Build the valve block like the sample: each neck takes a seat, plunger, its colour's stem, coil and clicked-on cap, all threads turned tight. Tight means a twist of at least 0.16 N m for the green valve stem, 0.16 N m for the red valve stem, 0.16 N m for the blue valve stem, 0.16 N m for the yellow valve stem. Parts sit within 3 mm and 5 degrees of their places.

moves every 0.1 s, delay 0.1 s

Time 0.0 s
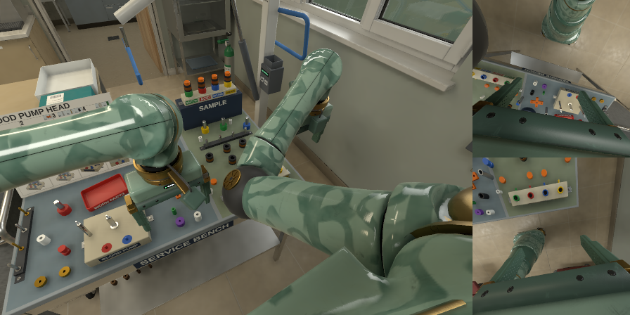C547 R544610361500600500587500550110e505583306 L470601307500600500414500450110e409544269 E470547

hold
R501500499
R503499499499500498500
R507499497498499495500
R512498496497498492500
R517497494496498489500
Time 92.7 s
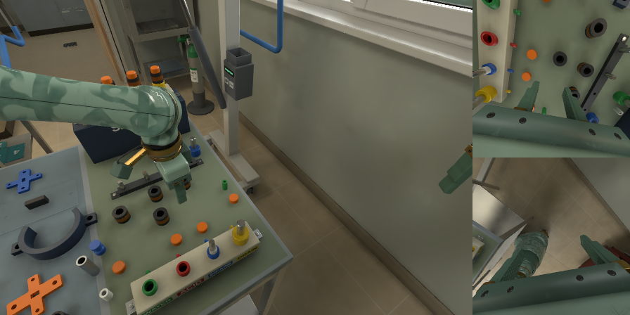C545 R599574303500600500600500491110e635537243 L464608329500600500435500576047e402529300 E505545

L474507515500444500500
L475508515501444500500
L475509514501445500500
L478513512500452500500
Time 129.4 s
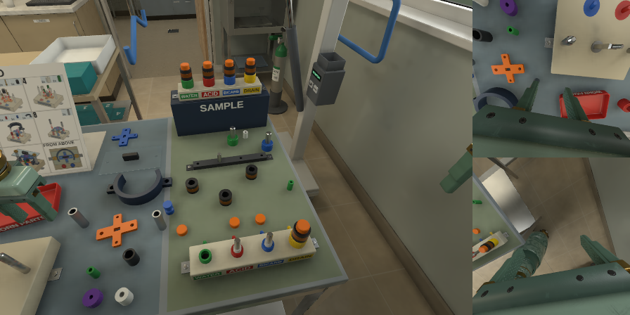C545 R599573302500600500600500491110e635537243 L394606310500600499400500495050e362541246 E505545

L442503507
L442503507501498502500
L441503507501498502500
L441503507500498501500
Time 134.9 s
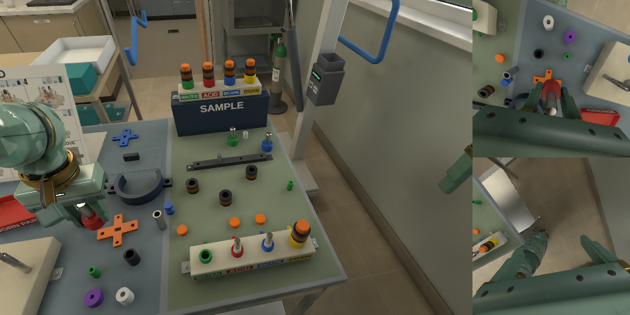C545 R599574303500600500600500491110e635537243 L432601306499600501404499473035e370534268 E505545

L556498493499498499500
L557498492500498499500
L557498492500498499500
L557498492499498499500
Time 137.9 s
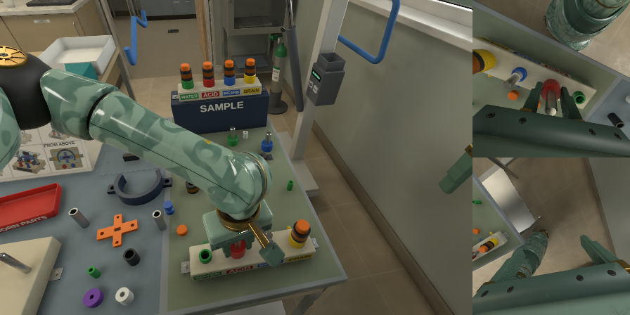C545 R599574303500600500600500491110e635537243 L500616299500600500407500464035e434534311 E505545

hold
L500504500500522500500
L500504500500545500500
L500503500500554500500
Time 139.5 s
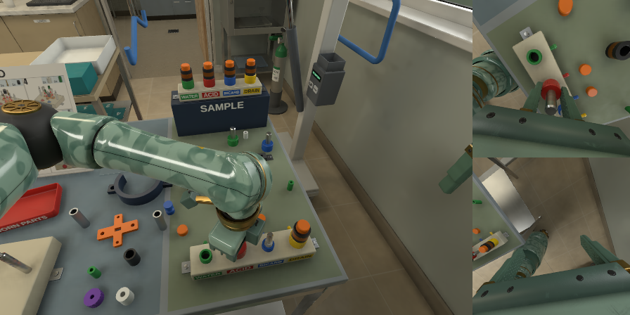C545 R599574303500600500600500491110e635537243 L500617299500600500556500583035e430551309 E505545

L503502498500556499500
L503502497499556499500
L503502497499556499500e499519496
L502502497499555499500
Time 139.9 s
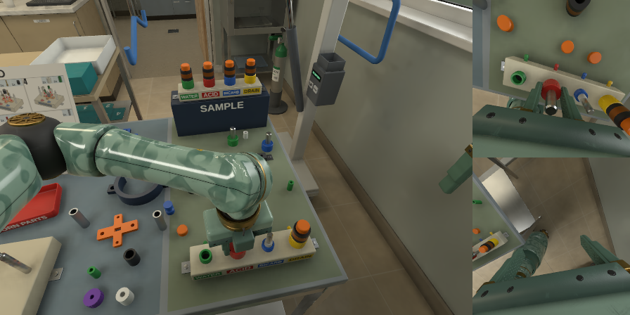C545 R599574303500600500600500491110e635537243 L500617299500600501599500516035e429555308 E505545

L502502497499555499500
L502502497499556499500
L502502497499556499500
L502502497499555500500
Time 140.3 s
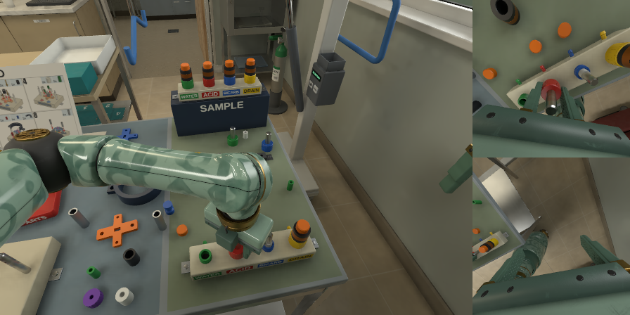C545 R599574303500600500600500491110e635537243 L500617299500600501580500440035e429561307 E505545

L502502498499555500500e501518493
L502502498499555499500
L502502498500552499510
L502502498500535499500
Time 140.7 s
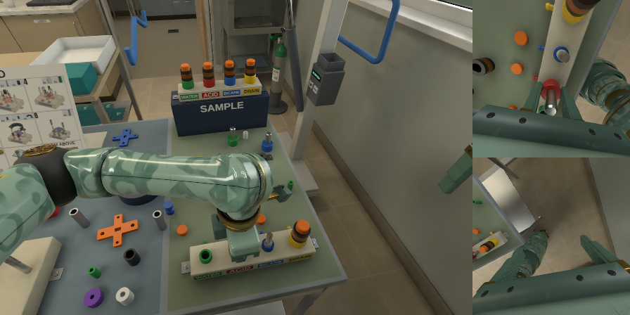C545 R599574303500600500600500491110e635537243 L500617299500600501512501401035e429568305 E505545

L502502499499512499500
L500499500499483500500
L499499500500458500500
L499500499500447500500e499489504
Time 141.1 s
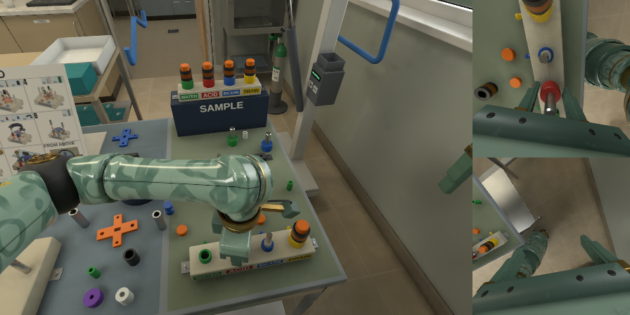C545 R599574303500600500600500491110e635537243 L500618299500600500492500400045e429569304 E505545

L500499499500445500500
L500499499500445500500
L500499500500446500500
L499500500500446500500e500490503
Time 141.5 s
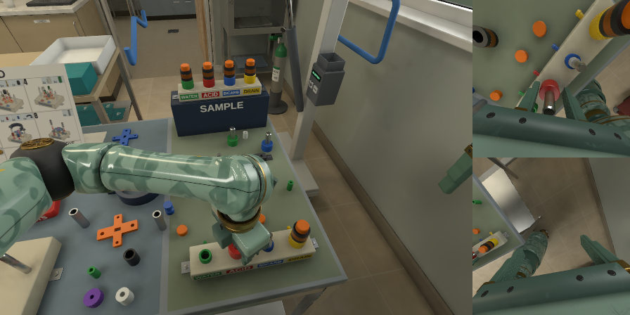C545 R599574303500600500600500491110e635537243 L500618299500600500566500425045e429563306 E505545

L499500500500445500500
L500500499500445500500
L500499500500446500500
L500500500499445500500e501490503
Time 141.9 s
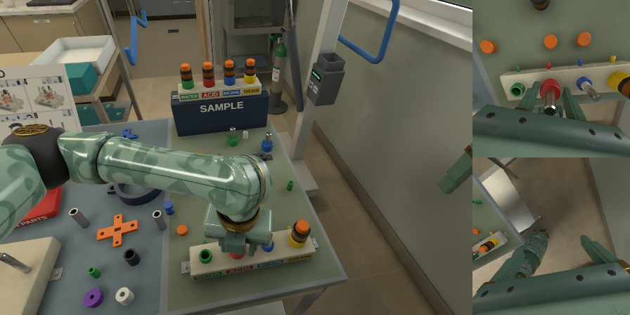C545 R599574303500600500600500491110e635537243 L500618299501600501600500496045e429558308 E505545

L499500500499445500500
L499500500500446500500
L500499499500445500500
L500499499500446500500e503491501
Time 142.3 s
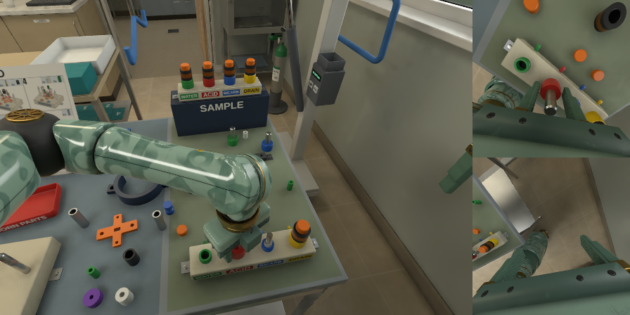C545 R599574303500600500600500492110e635537243 L500617299501600500571499570045e429553309 E505545

L499499500500446501500
L499500500500446500500
L500500499500445500500
L500500499500445500500
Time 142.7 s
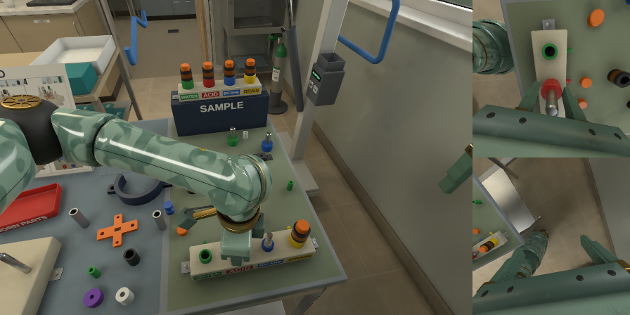C545 R599574303500600500600500491110e635537243 L500618299500600501499499600045e430548310 E505545

L500499500500446500500
L499499500500445500500e502490501
L499500500500446500500
L500500499500446500500
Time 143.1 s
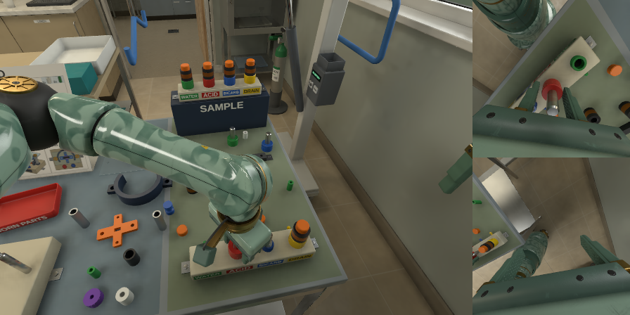C545 R599574303500600500600500491110e635537243 L500617299500600501426499568045e432542310 E505545

L500499499500446500500
L500499500500445500500
L499500500500449500500e501491500
L499500500500468499500
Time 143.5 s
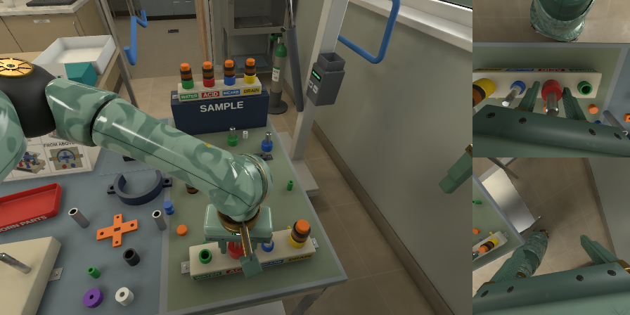C545 R599574303500600500600500491110e635537243 L500617299500600500400500493045e434536311 E505545

L500499500500488499500
L500499500500498500500
L500500499500500500479
hold
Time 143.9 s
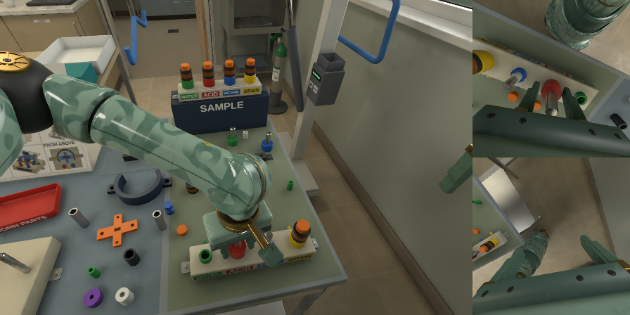C545 R599574303500600500600500491110e635537243 L500617299500600500406500465045e434535311 E505545

hold
hold
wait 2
L500500500500523500500
L500500500500545500500
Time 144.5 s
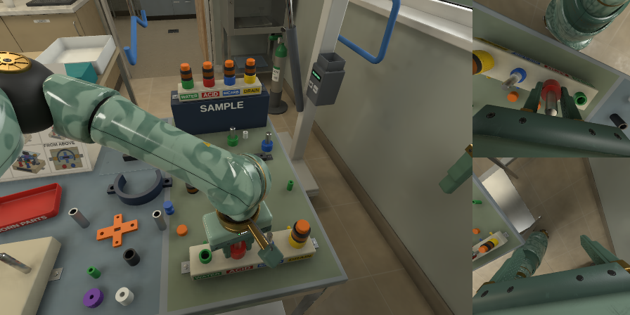C545 R599574303500600500600500491110e635537243 L500617299500600500406500465034e434535311 E505545

L501500500500554500500
L501500500500555500500
L501500499500554500500
L501500499500554500500
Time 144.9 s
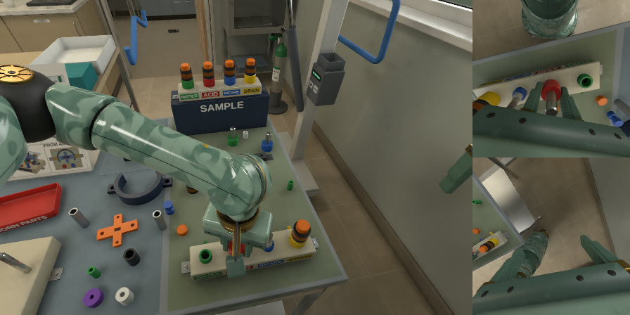C545 R599574303500600500600500491110e635537243 L500617299500600500407500536034e433540311 E505545

L501500499500555500500e496515499
L502500499500555500500
L502499499500555500500
L502499499500554500500
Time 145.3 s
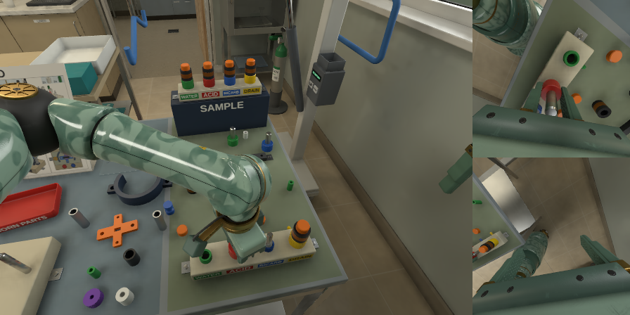C545 R599574303500600500600500491110e635537243 L500618299500600501461499592034e431545310 E505545

L502499499499554500500
L502499499499554500500
L502499498500554500500
L502499498499554500500e498516497
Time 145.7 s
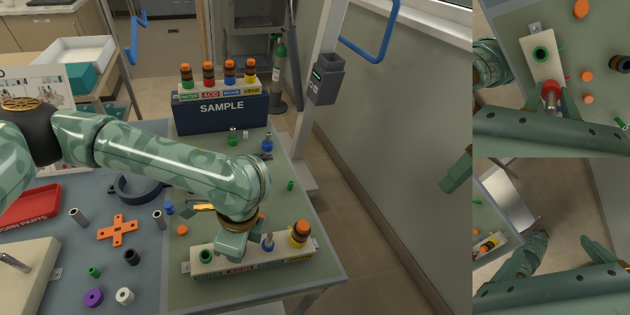C545 R599574303500600500600500491110e635537243 L500618299500600501540499592034e430550310 E505545

L502499498499555500500
L502499498499554500500
L502499498499555500500
L502499498499555500500
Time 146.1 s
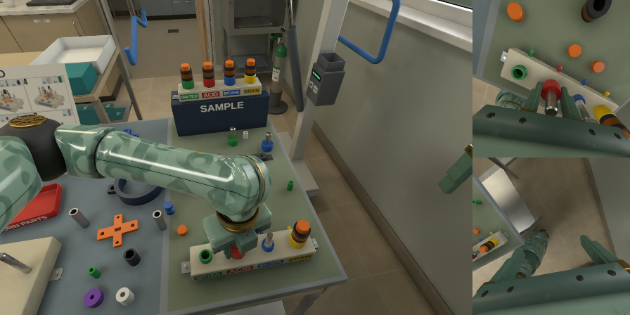C545 R599574303500600500600500491110e635537243 L500618299500600501594500535034e429556308 E505545

L502499498499554500500
L502499498500555500500
L502499498500555500500
L502499498500554500500e501515496
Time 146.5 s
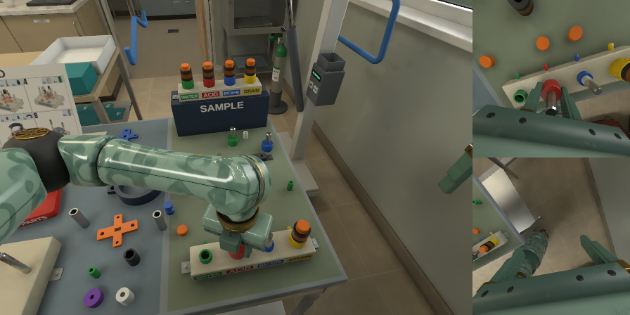C545 R599574303500600500600500491110e635537243 L500618299500600501590500456034e428561307 E505545

L502499498500554500500
L502499498500554500500
L502499498500555500500
L502499498500552500510
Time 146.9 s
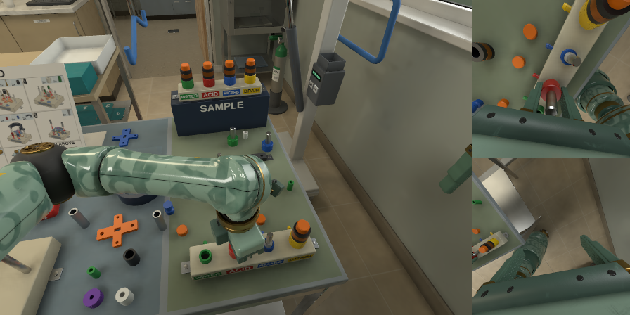C545 R599574303500600500600500492110e635537243 L500618299500600500532500405034e428566305 E505545

L502499498500534500500
L501499499500511500500
L500500500500482500500e500499500
L499500500500458500500
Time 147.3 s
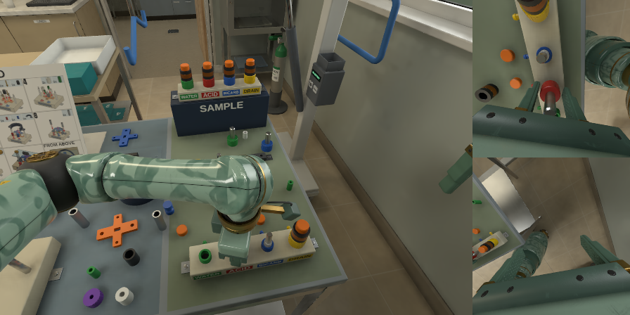C545 R599574303500600500600500491110e635537243 L500618299500600500482500402044e429569304 E505545

L499500500500447500500
L500499500500446500500
L500499499500446500500e500489504
L500499499500445500500
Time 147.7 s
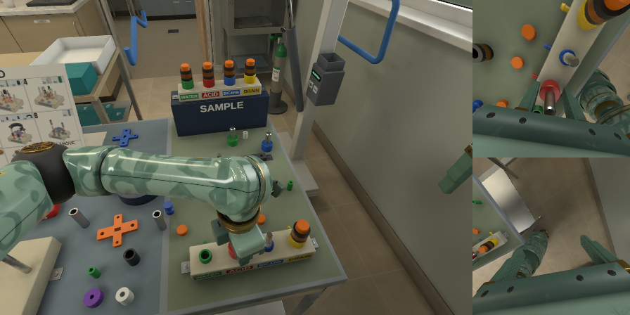C545 R599574303500600500600500491110e635537243 L500618299500600500549500413044e429565306 E505545

L500500500500445500500
L500500500500445500500
L500499500499446500500e500490503
L499499499499446500500
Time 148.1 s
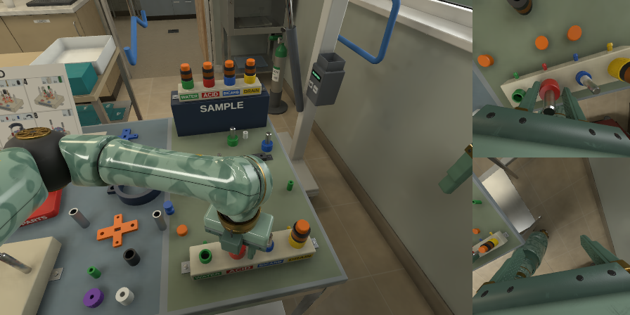C545 R599574303500600500600500491110e635537243 L500618299500600500597500476044e429559308 E505545

L499500499500445500500
L500499500500446500500
L500500500500446501500e502489502
L499500500500445501500
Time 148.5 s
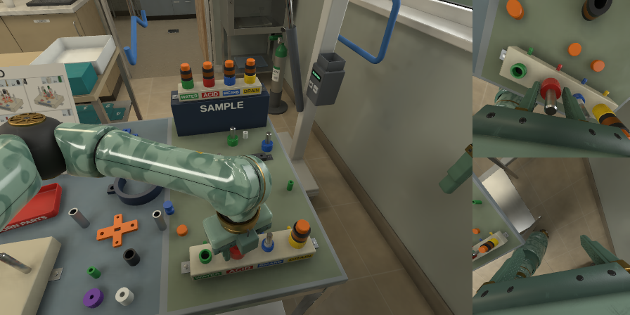C545 R599574303500600500600500491110e635537243 L500618299501600500584499554044e429554309 E505545

L499499499500445500500
L499500499500445500500
L500500500500446500500
L500499500500446500500e502491502
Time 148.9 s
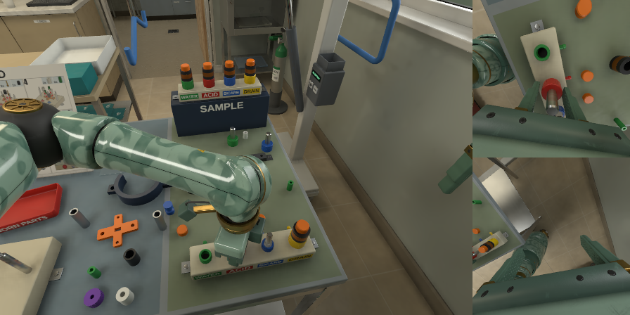C545 R599574303500600500600500491110e635537243 L500618299500600501519499598044e430549310 E505545

L500499500500446500500
L500499500500446500500
L499499499500445500500
L499500499500445500500
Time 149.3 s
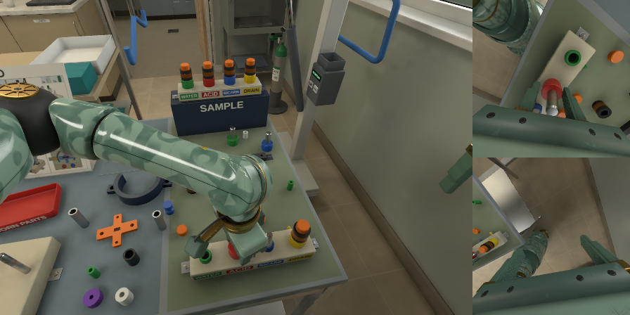C545 R599574303500600500600500492110e635537243 L500617299500600501442500582044e432544310 E505545

L500500500500446500500e503491500
L500500500500445500500
L500499499500445500500
L499500500500450500500
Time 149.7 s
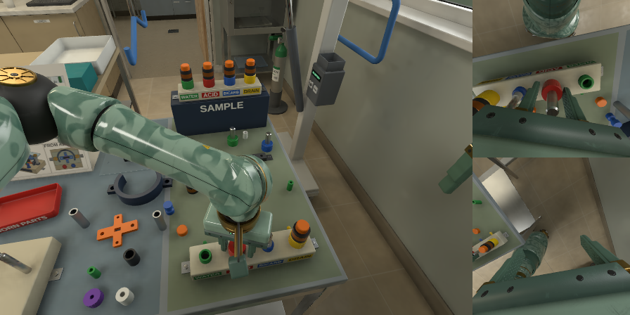C545 R599574303500600500600500491110e635537243 L500618299500600500401500513044e433539311 E505545

L499499500500468500500
L499499500500488500500
hold
L500500500500500500480
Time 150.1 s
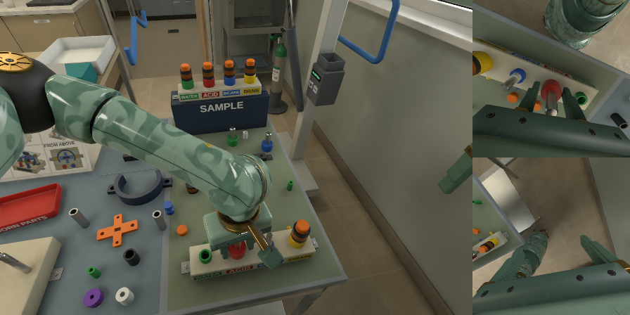C545 R599574303500600500600500491110e635537243 L500618299500600500406500466044e435535311 E505545

hold
hold
hold
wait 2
L501500499500523499500
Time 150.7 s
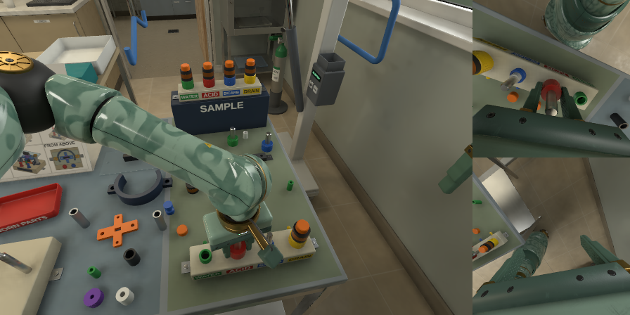C545 R599574303500600500600500491110e635537243 L500618299500600500406500466035e435535311 E505545

L501500499500545499500
L501500499500554500500e495516500
L501500499500554500500
L501500499499554499500
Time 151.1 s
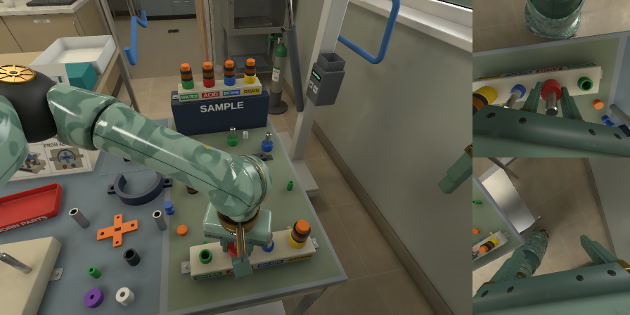C545 R599574303500600500600500492110e635537243 L500618299500600501404500527035e433539311 E505545

L501500499499554499500
L501500499499554500500
L501500499499555500500
L501500499499555499500
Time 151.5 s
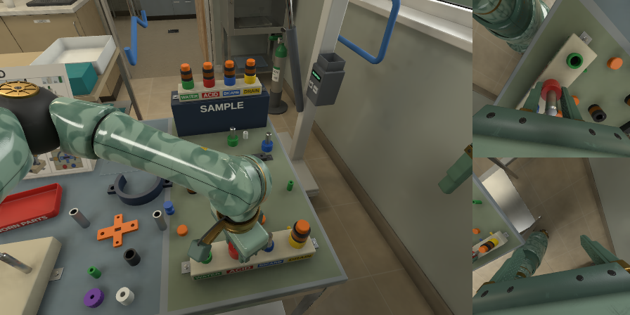C545 R599574303500600500600500491110e635537243 L500618299500600501452499588035e432544310 E505545

L502500499499554499500
L502500499499554500500e497517498
L502500499499555500500
L502500498499555500500
